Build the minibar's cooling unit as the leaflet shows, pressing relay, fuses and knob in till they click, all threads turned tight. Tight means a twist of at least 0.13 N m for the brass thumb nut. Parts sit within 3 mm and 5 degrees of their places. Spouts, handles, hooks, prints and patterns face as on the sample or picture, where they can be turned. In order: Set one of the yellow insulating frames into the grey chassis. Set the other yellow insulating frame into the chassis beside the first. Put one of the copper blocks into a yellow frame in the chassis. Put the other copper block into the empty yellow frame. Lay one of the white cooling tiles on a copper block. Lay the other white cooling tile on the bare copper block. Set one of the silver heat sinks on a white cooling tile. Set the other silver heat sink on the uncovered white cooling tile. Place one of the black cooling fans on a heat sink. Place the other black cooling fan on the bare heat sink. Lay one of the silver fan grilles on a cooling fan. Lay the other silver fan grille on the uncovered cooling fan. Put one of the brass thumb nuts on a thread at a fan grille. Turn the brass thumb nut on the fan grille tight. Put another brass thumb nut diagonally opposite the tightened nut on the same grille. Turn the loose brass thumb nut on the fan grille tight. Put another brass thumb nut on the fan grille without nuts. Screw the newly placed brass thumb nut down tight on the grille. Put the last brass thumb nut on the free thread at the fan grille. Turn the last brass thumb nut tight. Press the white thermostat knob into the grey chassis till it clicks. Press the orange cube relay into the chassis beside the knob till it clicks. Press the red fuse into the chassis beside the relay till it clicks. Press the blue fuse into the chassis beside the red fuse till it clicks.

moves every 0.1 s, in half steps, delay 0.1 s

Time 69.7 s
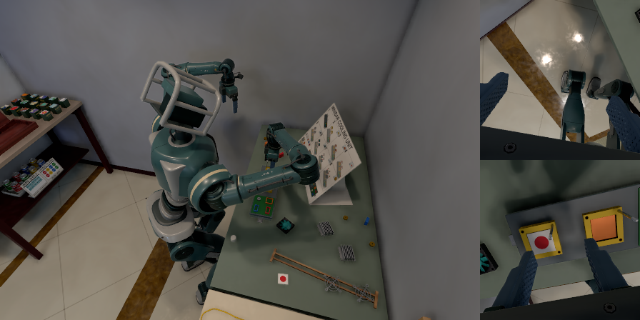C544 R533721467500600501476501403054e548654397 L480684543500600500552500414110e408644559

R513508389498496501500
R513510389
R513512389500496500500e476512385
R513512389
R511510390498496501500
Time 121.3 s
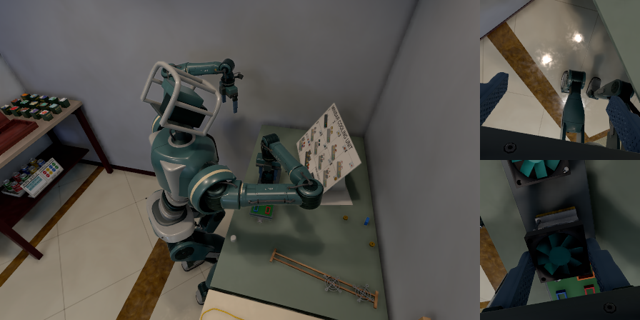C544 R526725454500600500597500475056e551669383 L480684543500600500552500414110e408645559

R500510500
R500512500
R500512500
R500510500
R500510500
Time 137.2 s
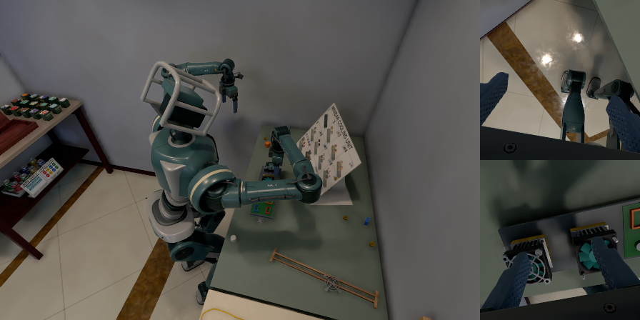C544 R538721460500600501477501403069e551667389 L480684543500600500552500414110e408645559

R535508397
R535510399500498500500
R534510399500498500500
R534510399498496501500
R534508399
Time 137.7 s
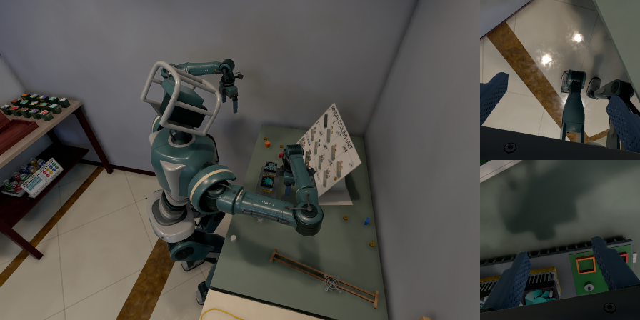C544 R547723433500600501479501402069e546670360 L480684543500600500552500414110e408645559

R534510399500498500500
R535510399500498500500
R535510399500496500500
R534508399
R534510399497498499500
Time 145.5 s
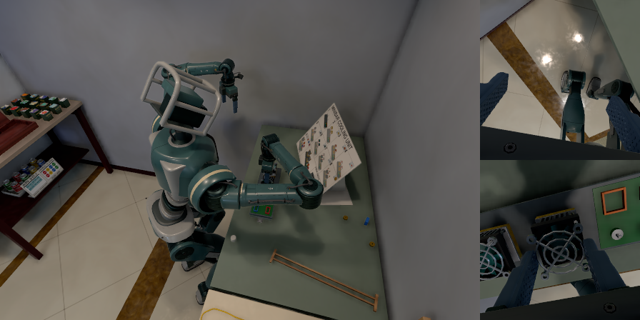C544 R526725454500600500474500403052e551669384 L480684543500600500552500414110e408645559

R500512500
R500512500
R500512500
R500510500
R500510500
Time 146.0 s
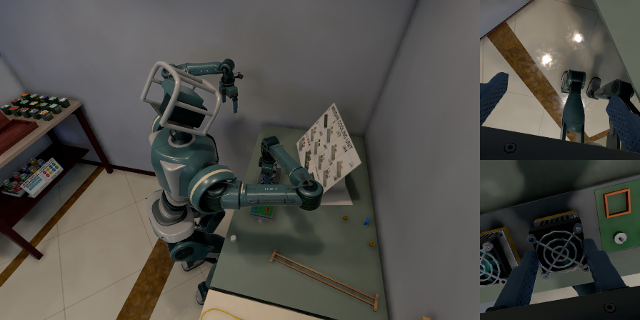C544 R526728454500600500474500403052e551670383 L480684543500600500552500414110e408645559

R500510500
R500508500
R500506500
R500500500
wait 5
R500500500500500500510
hold
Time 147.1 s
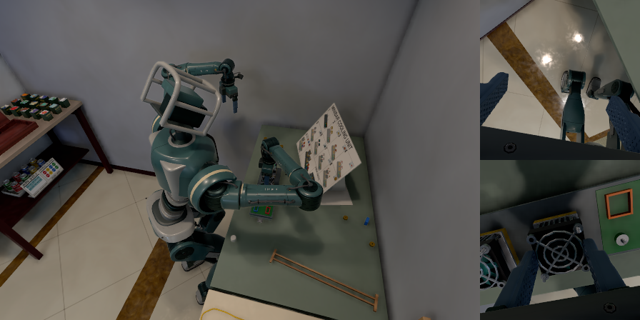C544 R526730454500600500474500403052e551671384 L480684543500600500552500414110e408645559

hold
hold
hold
R500488500
R502472499500500500475
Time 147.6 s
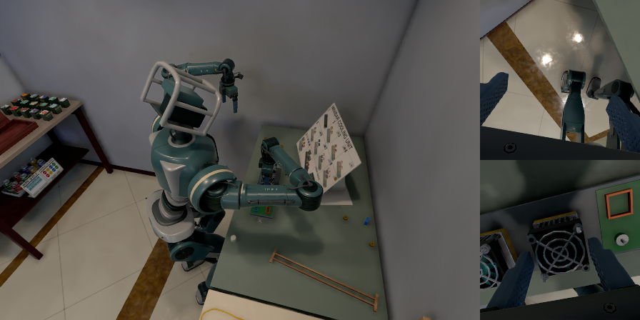C544 R526729454500600500474500403062e551671384 L480684543500600500552500414110e408645559

R516458483500494500500
R538454459500484500500
R556464437501478502500
R565482427499474503500
R571492421498470501500
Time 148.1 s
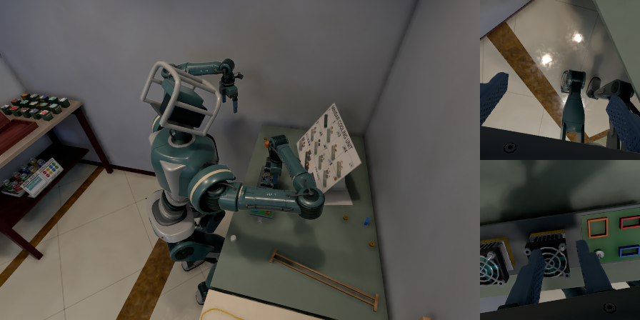C544 R535720444500600501486500401037e549668373 L480684543500600500552500414110e408645559

R572498419499470498500
R574500422500470500500
R577500425500468500500
R583500433500468500500
R589500440499468498500
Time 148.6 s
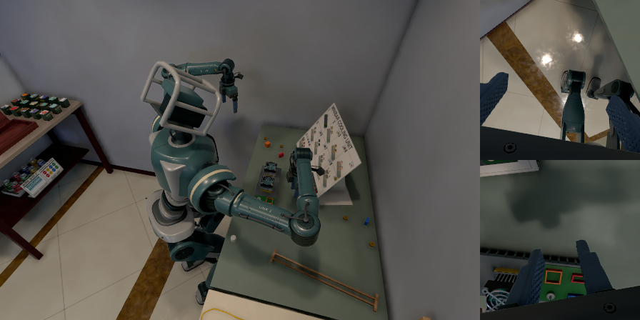C544 R554719424499600500514501401037e542670352 L480684543500600500552500414110e408645560

R594502450499468498500e490498485
R598502459499468498500e501496502
R601500471499466498500e511498519
R604502481499466498500e521498534
R607504491499468498500e528498549
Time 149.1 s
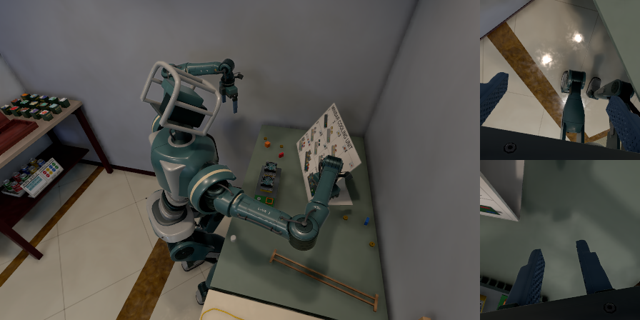C544 R580719413500600500542500409037e540670349 L480685543500600500552500414110e408645560

R606510498499470498500e531498560
R601530502499472498500
R591546505499474498500
R571568504499480498500
R548584503499486498500
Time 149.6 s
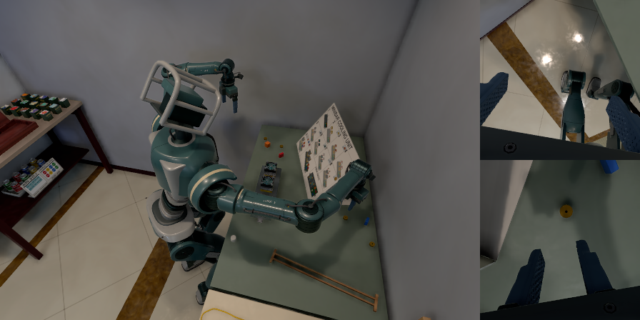C544 R606726412499600500563500422037e547672364 L480684543500600500552500414110e408645560

R526576503
R510554502502496499500
R501528502
hold
hold
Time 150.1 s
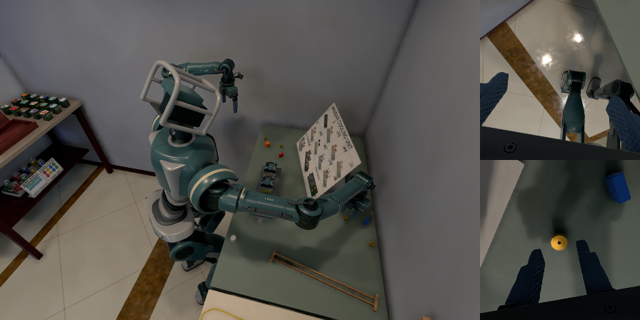C544 R611741412500600501567501426037e549678371 L480684543500600500552500414110e408645560

hold
R500510500
R498520501
R498530501500502500500
R499534503
R500530500
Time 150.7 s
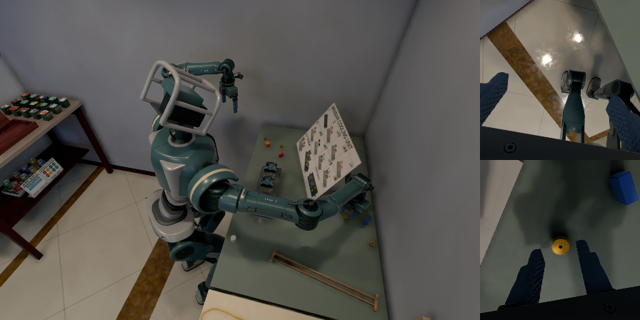C544 R610744412500600501567501425037e549680371 L480684543500600500552500414110e408645560

R500518500
R500508500
hold
hold
R500500500500500500463
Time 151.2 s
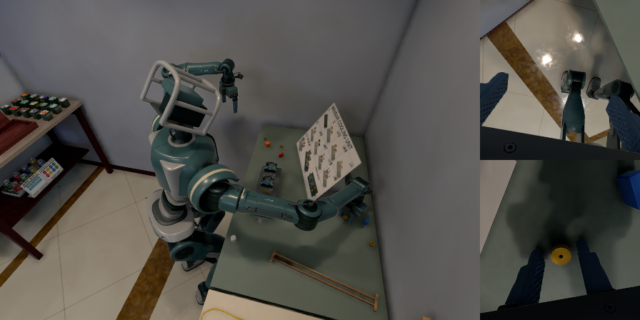C544 R610749412500600501566501425037e549682372 L480684543500600500552500414110e408645560

hold
hold
hold
hold
hold
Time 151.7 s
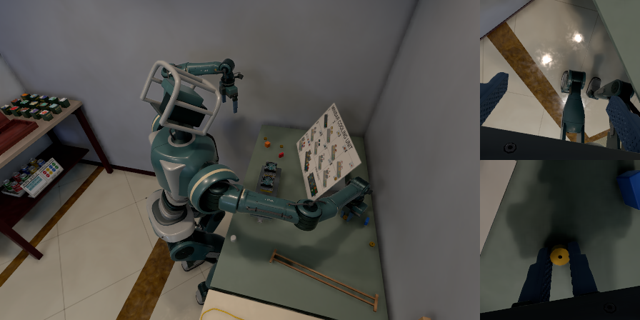C544 R610749412500600501566501425019e549682372 L480684543500600500552500414110e408645560

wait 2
R500484500
R500464500
R497436499
R494414496500498500500
R487402491498496501500
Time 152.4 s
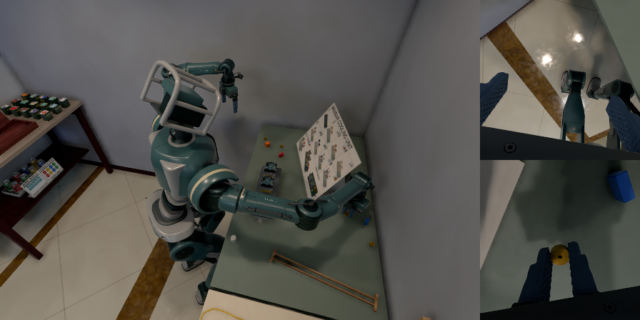C544 R610739412500600501566500425019e549679370 L480684543500600500552500414110e408645560

R477402484498494501500
R459418471500490500500
R439438461501484502500
R420466468501476502500
R406488490501472502500
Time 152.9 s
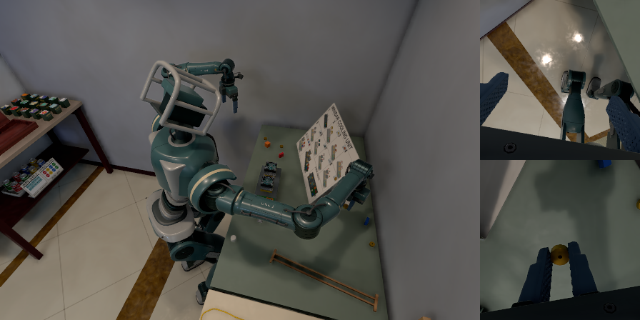C544 R599718405501600500574500432019e545670358 L480684543500600500552500414110e408645560

R406502521499470503500
R411504550499470503500e493494490
R420502570501470502500
R427500579501472502500
R432502584501474502500
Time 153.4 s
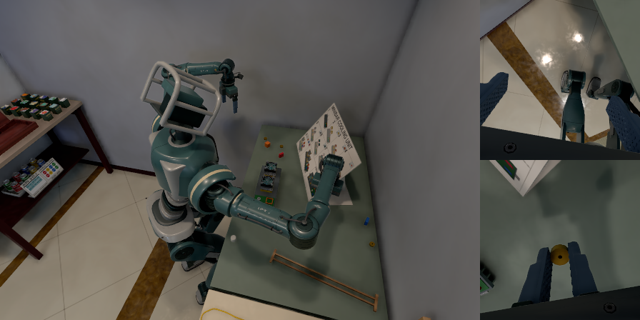C544 R577718415501600500589499455019e540670349 L480684543500600500552500414110e408645560

R435502587501476502500
R438500588501476502500
R440500587501476502500
R440500587500476500500e523490567
R441500589500478500500e521488576
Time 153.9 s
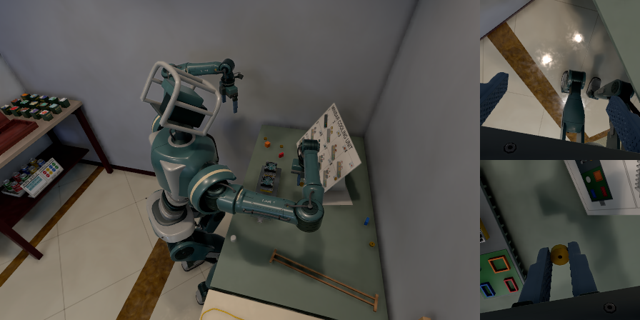C544 R560718438500600500597500476019e547669363 L480684543500600500552500414110e408645560

R441500589500478500500e518490578
R442502586501476502500
R442500586503476501500
R441500589502476499500
R441502589500478500500
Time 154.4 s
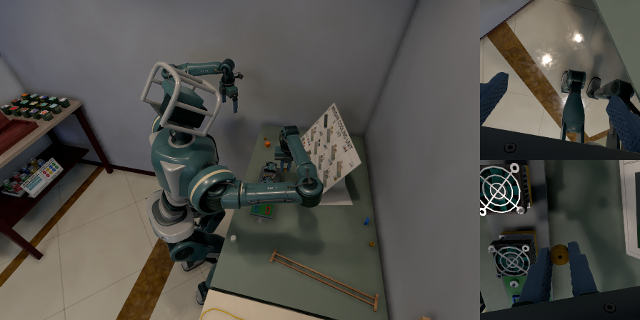C544 R544718461500600500600500497019e551667384 L480684543500600500552500414110e408645559

R442504588500478500500
R442508583500478500500
R446510577502478499500
R461514557503484501500
R477516535503490501500
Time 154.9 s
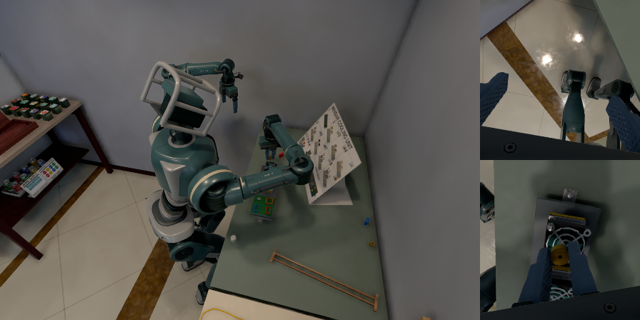C544 R529720483500600499598500517019e548668409 L480684543500600500552500414110e408645559

R492512515500496500500
hold
hold
hold
hold
hold
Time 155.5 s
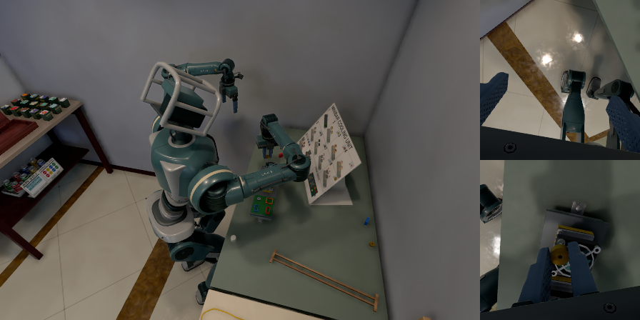C544 R527722486500600500598500520019e547669414 L480684543500600500552500414110e408645559

R500502500
R499504498
R501508497
R501510497
R502510499
R502510499
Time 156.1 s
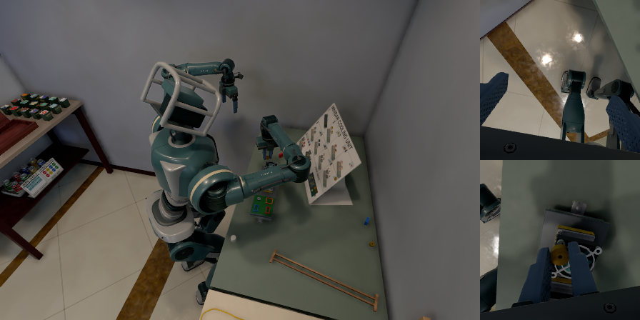C544 R527724486500600500598500520019e547670414 L480684543500600500552500414110e408645559

R502510499
R500510500
R500510500
R500510500
R500510500
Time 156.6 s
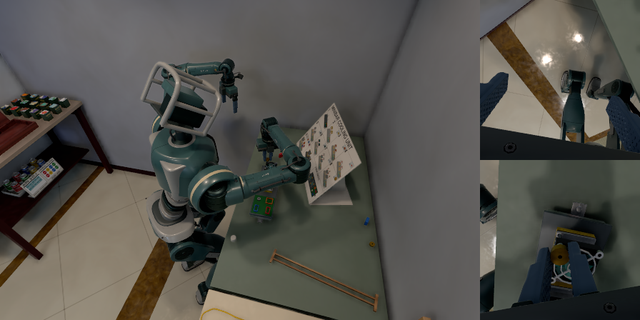C544 R528726486500600500598500520019e547671414 L480684543500600500552500414110e408645559

R500510500
R500508500
R500500500
hold
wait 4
R500500500500544500500
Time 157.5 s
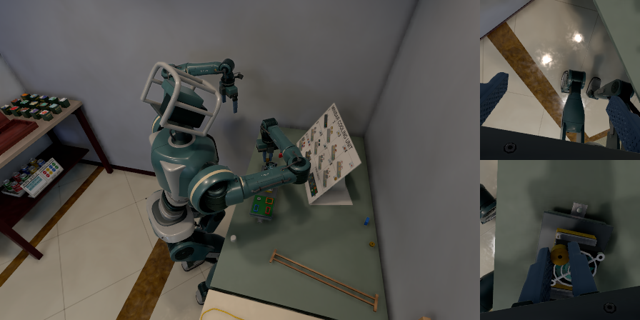C544 R528727486500600500598500520019e547672414 L480684543500600500552500414110e408645559

R500500500500588500500
R500500500500608500500
R500500500502608499500
R500500500501608497500
R500500500499610498500
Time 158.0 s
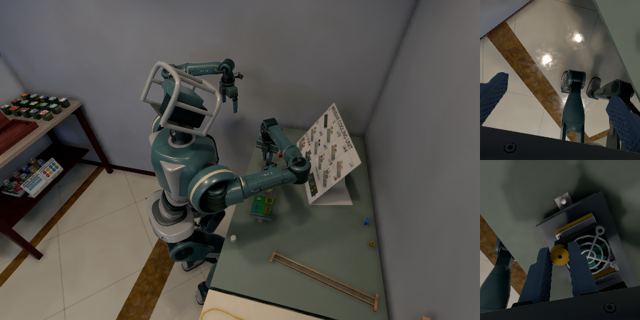C544 R528727486500600500583500444019e547672413 L480684543500600500552500414110e408645559

R500500500499610498500
R500500500499608498500
R500500500499608498500
R500500500499610498500e499490503
R500500500499610498500
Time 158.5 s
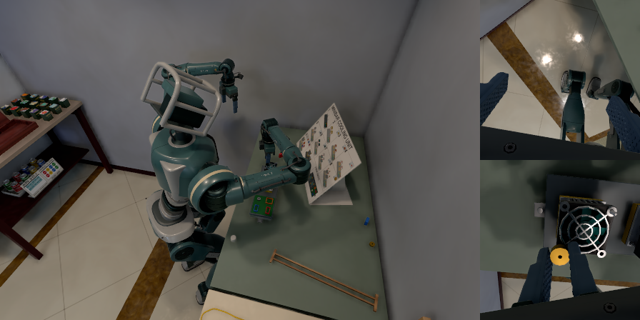C544 R528727486499600500498500400019e547672413 L480684543500600500552500414110e408645559

R500500500499610498500
R500500500499610498500
R500500500499594498510
R500500500500518500509
R500500500500438500500
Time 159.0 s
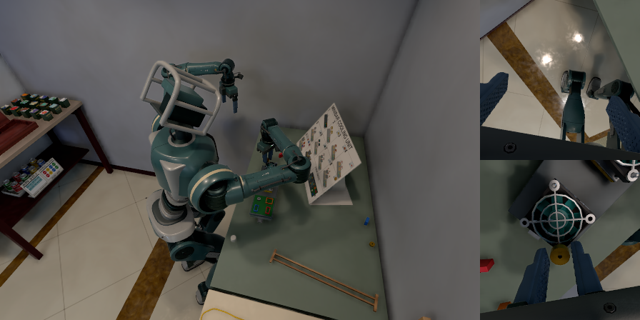C544 R528727486500600500421500438029e547671413 L480684543500600500552500414110e408645560

R500500500500396500500
R500500500500386500500
R500500500500384500500
R500500500500386500500
R500500500498386501500
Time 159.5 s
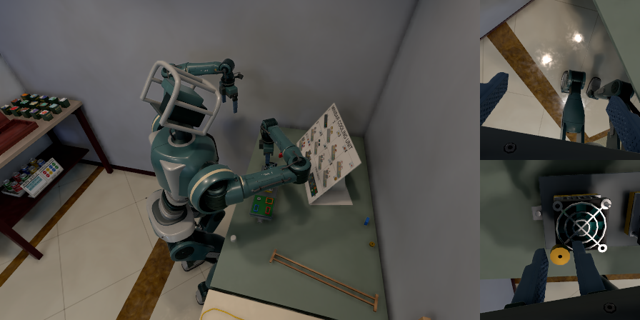C544 R528727486500600500504500400028e547671413 L480684543500600500552500414110e408645560

R500500500498386501500
R500500500500386500500
R500500500501384502500
R500500500501384502500
R500500500500386500500
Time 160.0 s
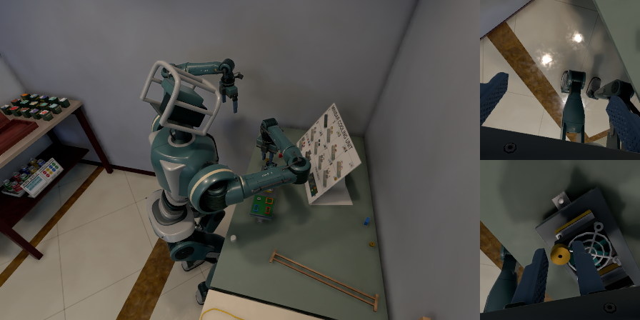C544 R527727485500600500588500453028e547672414 L480684543500600500552500414110e408645560

R500500500500386500500
R500500500500386500500
R500500500501386502500
R500500500499386503500
R500500500498386501500
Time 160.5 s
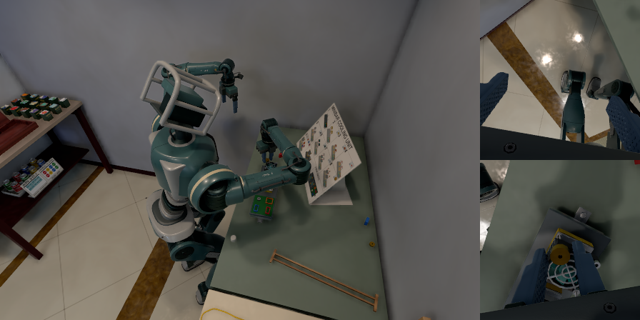C544 R528727485500600500585500552028e547672413 L480684543500600500552500414110e408645560

R500500500500384500500
R500500500500384500500
R500500500500386500500
R500500500500386500500
R500500500499386503500
